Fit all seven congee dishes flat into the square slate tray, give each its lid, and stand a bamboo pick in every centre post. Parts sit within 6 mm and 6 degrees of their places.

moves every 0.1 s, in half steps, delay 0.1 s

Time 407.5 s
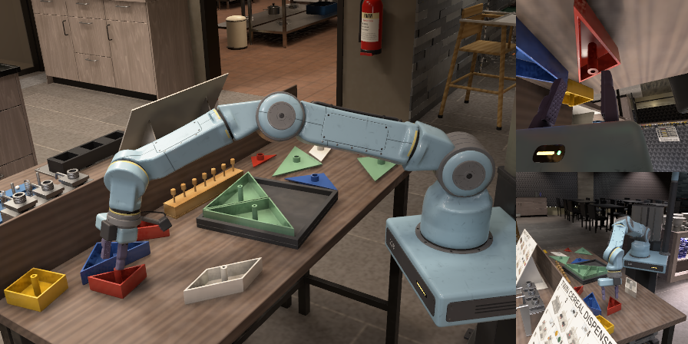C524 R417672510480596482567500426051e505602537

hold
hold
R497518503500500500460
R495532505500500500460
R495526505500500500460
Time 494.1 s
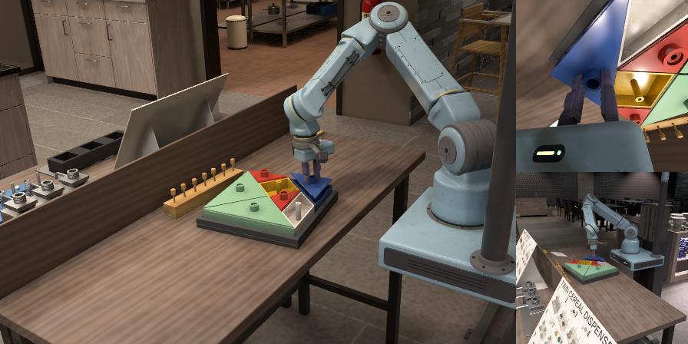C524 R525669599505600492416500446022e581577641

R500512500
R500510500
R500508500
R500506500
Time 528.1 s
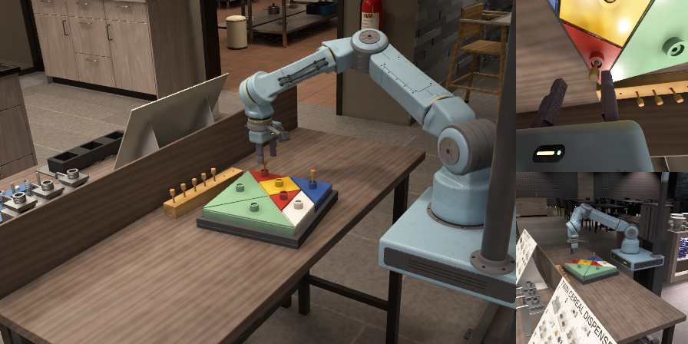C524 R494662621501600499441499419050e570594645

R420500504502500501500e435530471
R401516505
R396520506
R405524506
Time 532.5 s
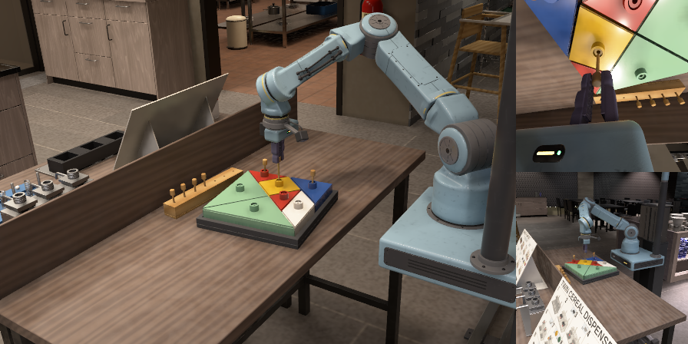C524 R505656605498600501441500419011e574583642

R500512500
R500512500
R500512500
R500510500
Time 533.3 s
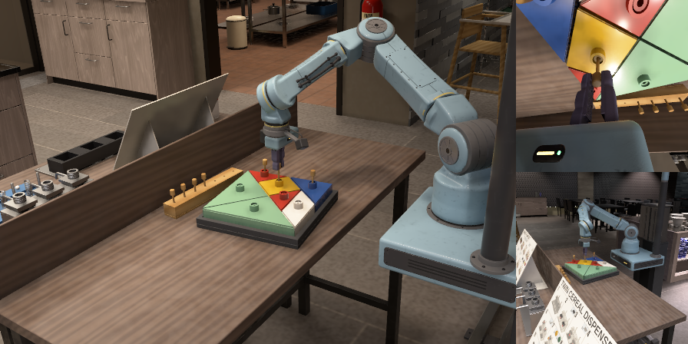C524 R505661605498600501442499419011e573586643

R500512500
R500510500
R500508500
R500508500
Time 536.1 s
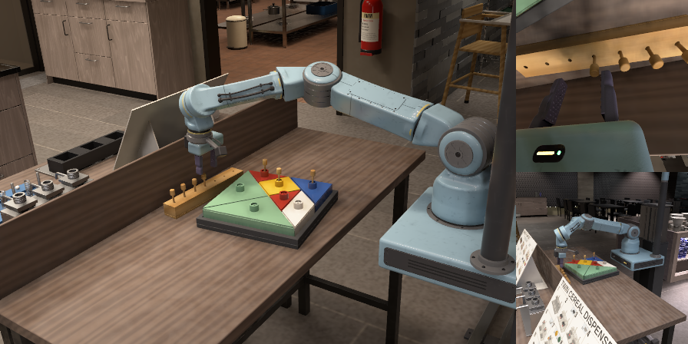C524 R453667616495600504441500419050e536609622

R500504500500500500460
R503518503500500500460
R504532507500500500460e502524513
R502526507500500500460
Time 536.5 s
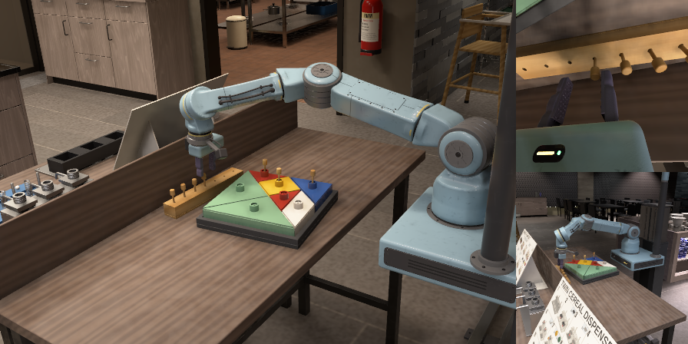C524 R453670617495600504442501419036e536610622

R501510502500500500471
hold
R500498500
R500496500
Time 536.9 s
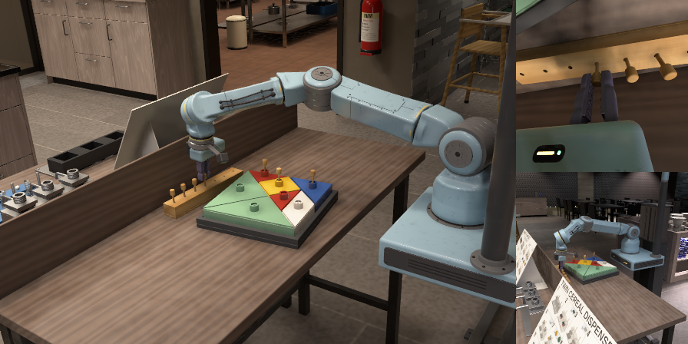C524 R453672618495600504442501419011e536613624

R500494500
R500486500
R500476500
R500464500
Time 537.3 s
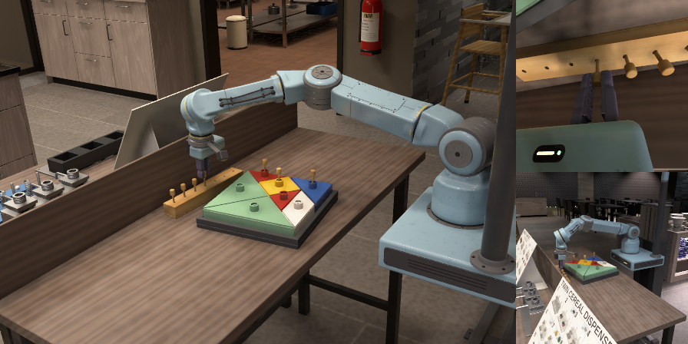C524 R453669618495600504441500419011e536612624

R501454498
R510436495
R525428486
R549450473
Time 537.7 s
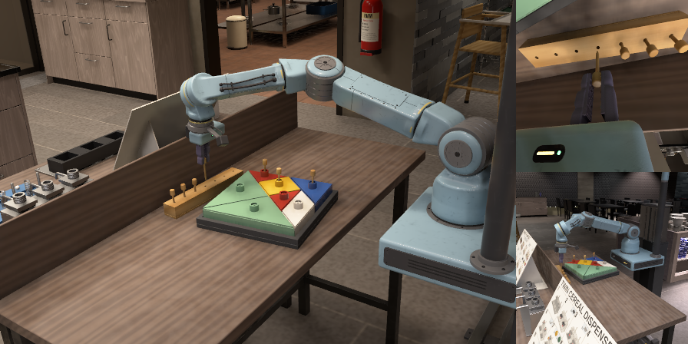C524 R455657617495600504441500419011e537605623

R572480460500500500500
R588494452e563452541
R599496445e564452537
R607500439e563450528
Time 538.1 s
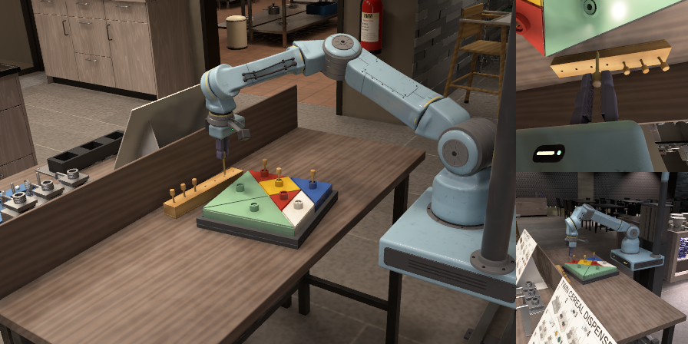C524 R471653607494600505441500419011e548593629

R609504438500500500500e561450519
R611506438e557452512
R604506442e548458507
R590508449
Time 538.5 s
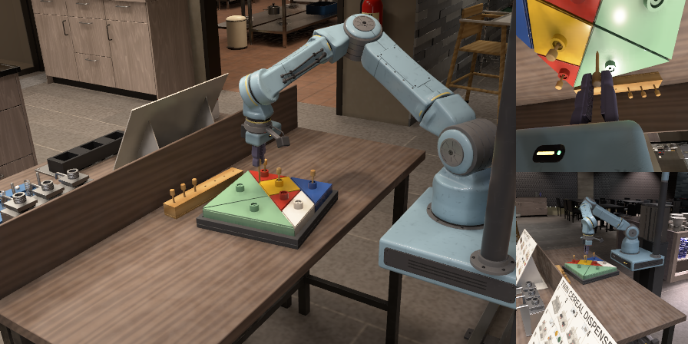C524 R494653593493600505441500419011e562582633

R565510460
R541510474
R520506489
hold
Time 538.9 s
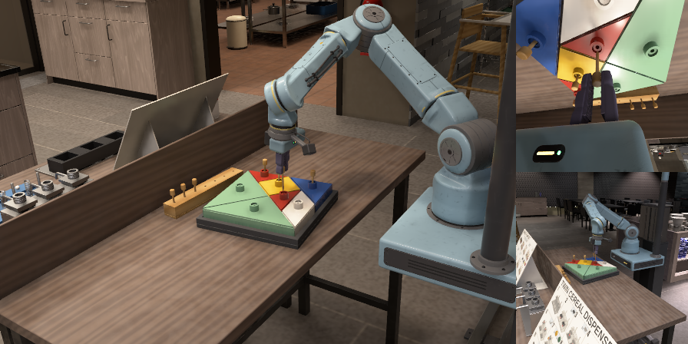C524 R507655586494600505441501419011e567576633

hold
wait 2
R500500500499500502500
R498500499501500504500
R498502499503500505500
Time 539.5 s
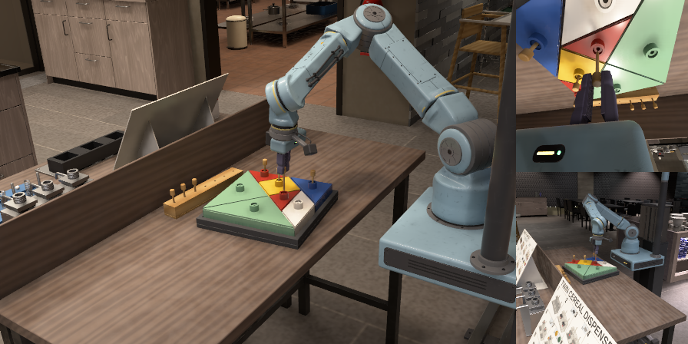C524 R507655586493600505441500419011e568576633

R500506500
R500508500
R500510500
R500512500
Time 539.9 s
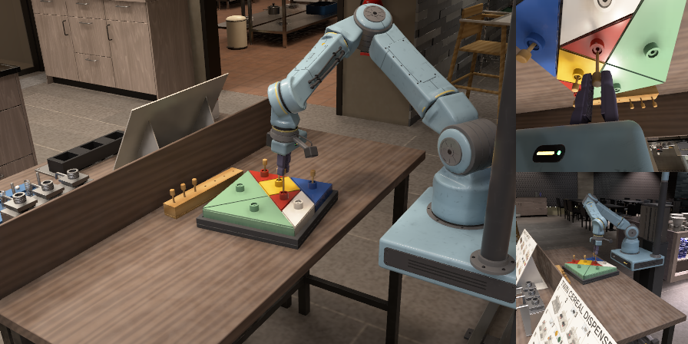C524 R507656586491599506441500419011e568576633

R500512500
R500510500
R500510500e495512505
R500512500
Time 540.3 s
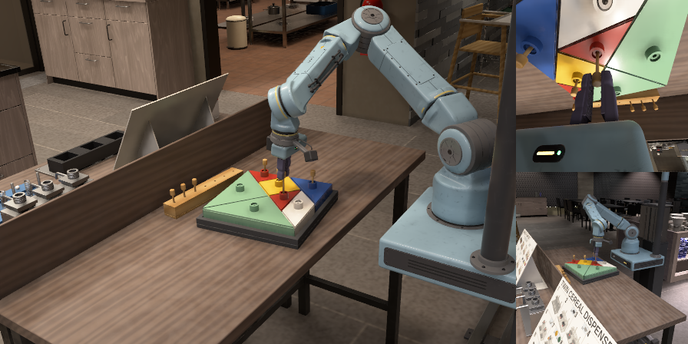C524 R507659585491599506441500419011e567577633

R500512500
R500512500
R500512500
R500510500
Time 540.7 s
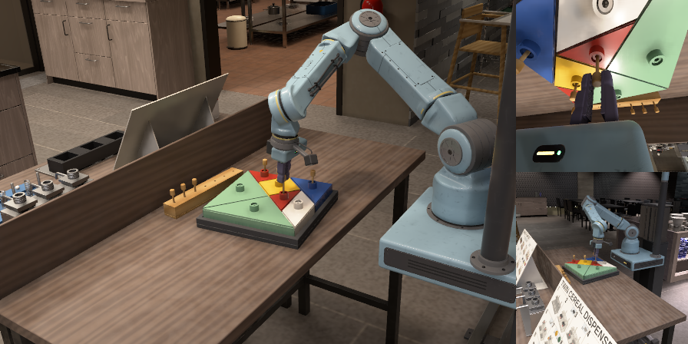C524 R507661585491599506441500419011e566580634

R500510500
R500510500
R500510500
R500506500
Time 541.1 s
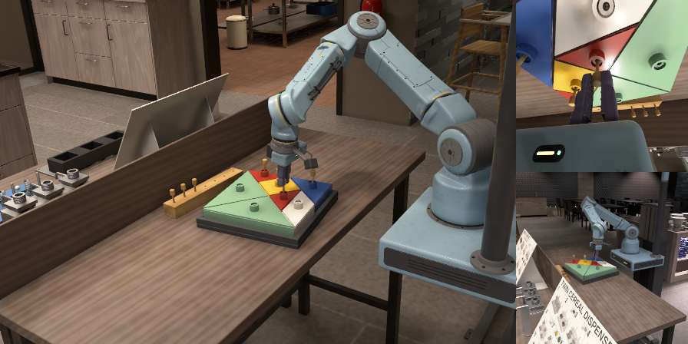C524 R507664586491599506441500419011e565581634

hold
hold
R500500500500500500539
R500498500
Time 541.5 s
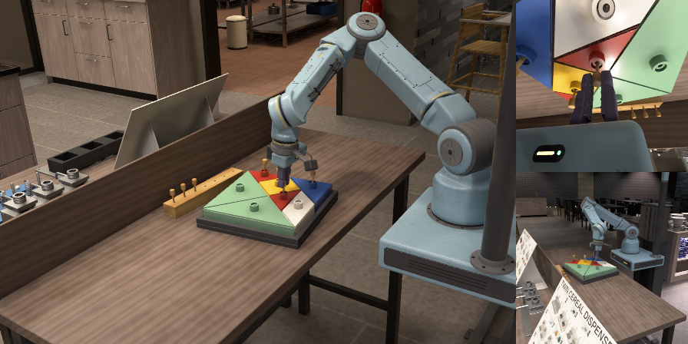C524 R507664585491599506441500419011e564581635

R500496500
R498496499
R499496498
R499492498
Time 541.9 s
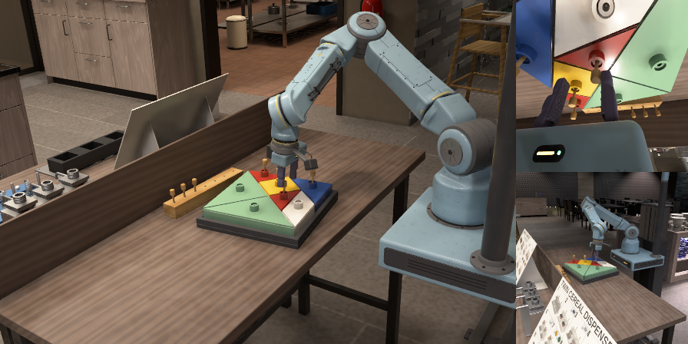C524 R507664585491599506441500419050e565581634

R498474499
R491458504e512482495
R458468515e492504498
R418488531e466528496
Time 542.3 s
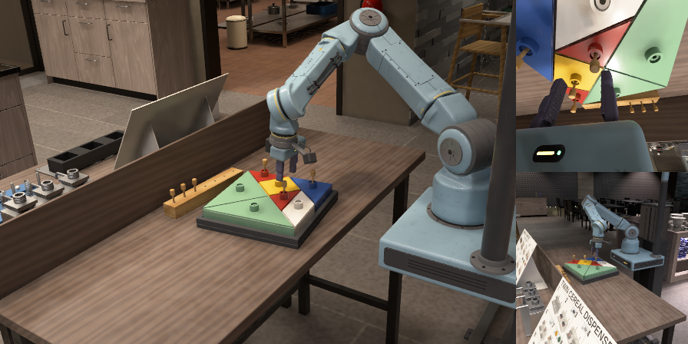C524 R506658585491599506441500419050e566578633

R396506537499500498500e448544491
R391512538e441552487
R389518539e437558482
R391520540500500500500e436560476
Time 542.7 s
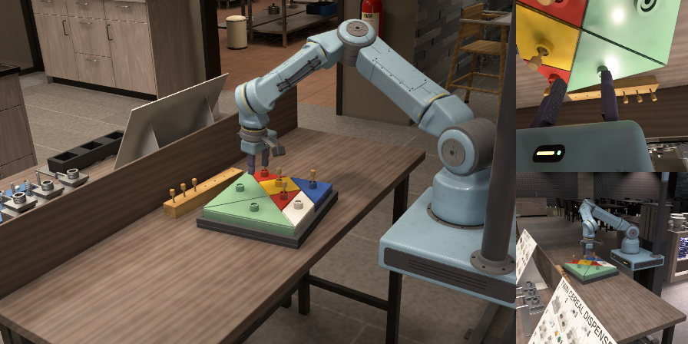C524 R485658593493600505441500419050e556587632

R391522540501500498500e436564469
R396522537
R403522535500500500500
R414522532500500500500
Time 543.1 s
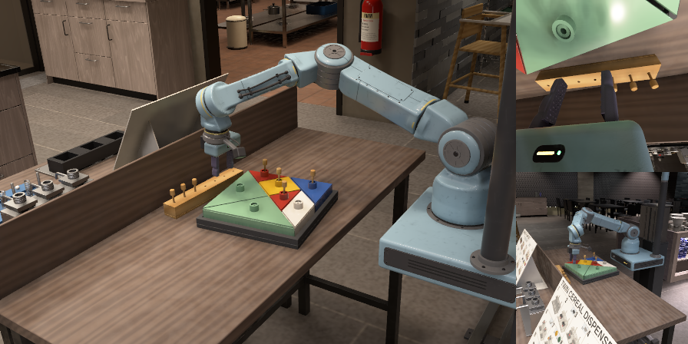C524 R462662602494600505441500419050e541600625

R435518523
R454516514
R475510507
R491504504500500500500
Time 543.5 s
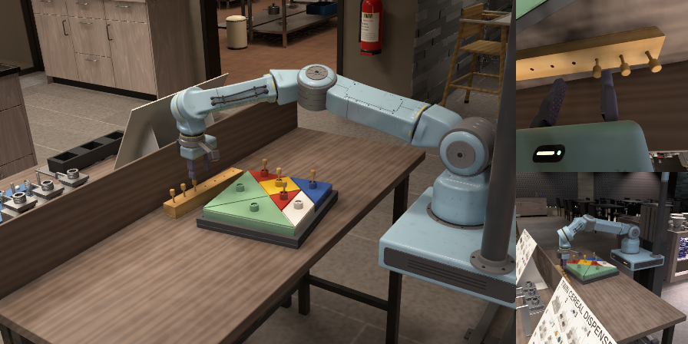C524 R447666608495600504442500419050e531611615

R499500502
hold
hold
hold
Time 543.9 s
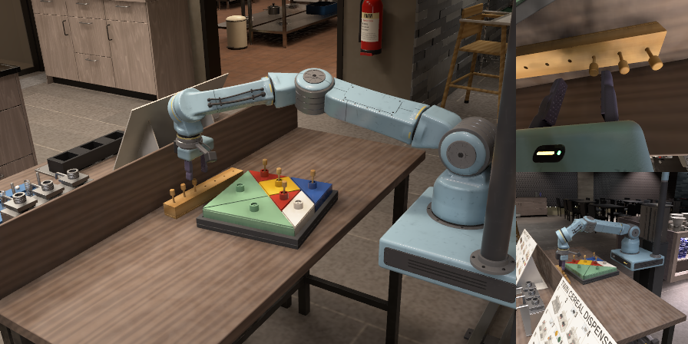C524 R446667608495600504442500419050e530612614

R503518505500500500460
R504532507500500500460
R502526507500500500460
R501508502500500500464
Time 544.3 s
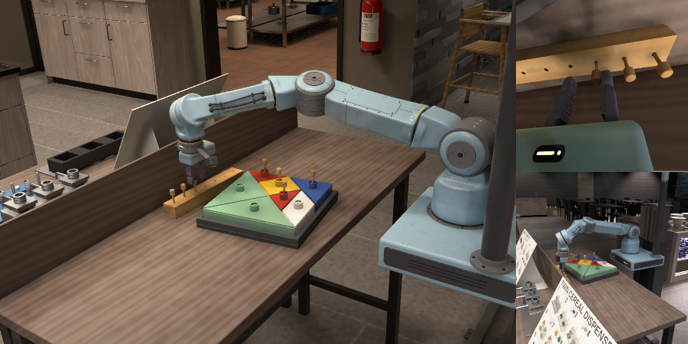C524 R447671610495600504442500419029e530613615

hold
hold
R500498500
R500494500
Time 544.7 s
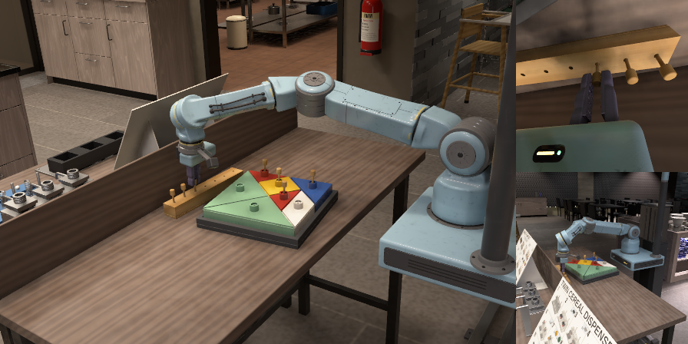C524 R447672610495600504442500419011e530614616

R500486500
R500476500
R501464498
R501452498
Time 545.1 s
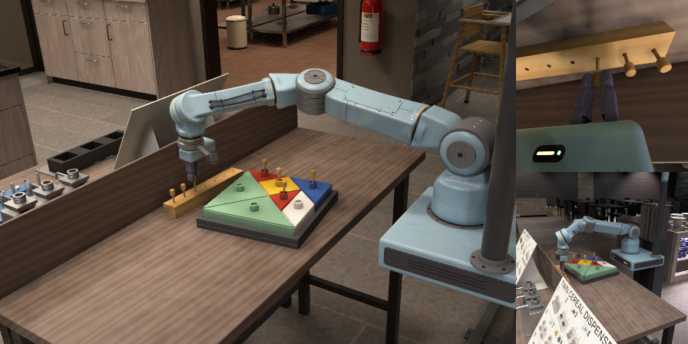C524 R447668610495600504442500419011e530612616

R511436497
R529428492
R554446486
R576474482499500498500e557452554
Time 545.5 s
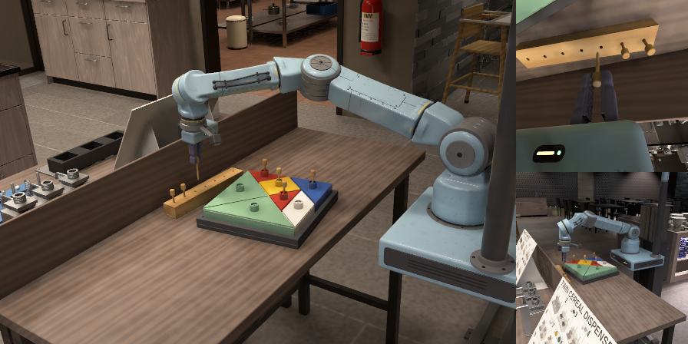C524 R452654608494600505441500419011e533603616

R587492479
R592504476
R590512476497500497500
R568516482
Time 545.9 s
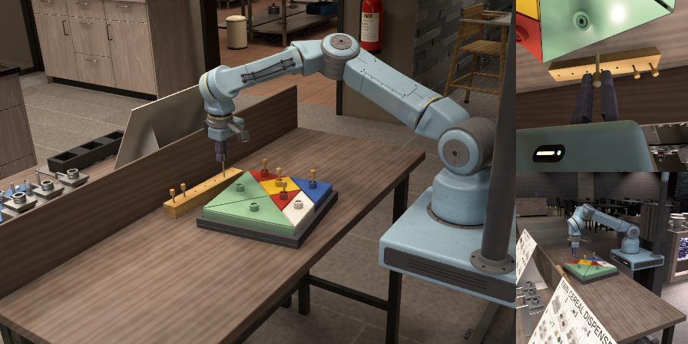C524 R471653603495600504441500419011e547593627

R543516489
R518510495
hold
hold
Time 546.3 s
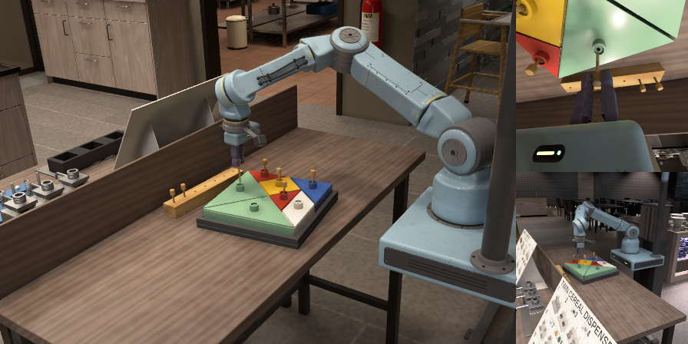C524 R478655601496600503441500419011e553590631

R500500500
hold
R500502500
R500504500499500502500
R500506500
R500508500499500502500
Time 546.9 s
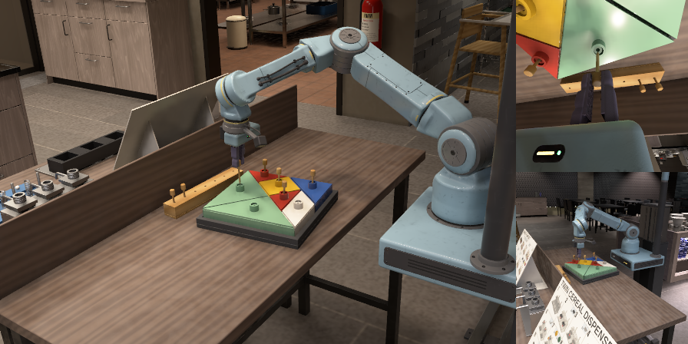C524 R478656601496600502441499419011e553590632

R500512500
R500512500
R500510500
R500510500e499512504
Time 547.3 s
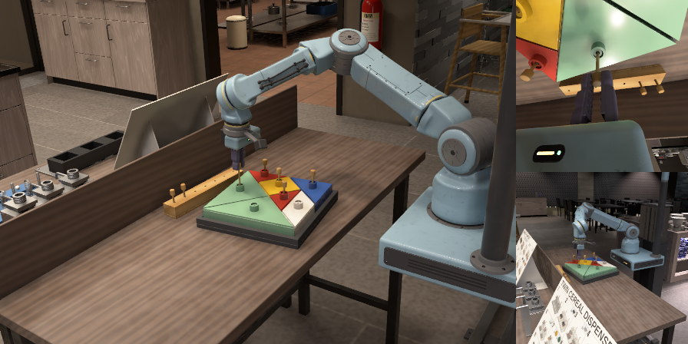C524 R478658601495600502441499419011e553591632

R500512500e498514506
R500512500
R500510500
R500512500
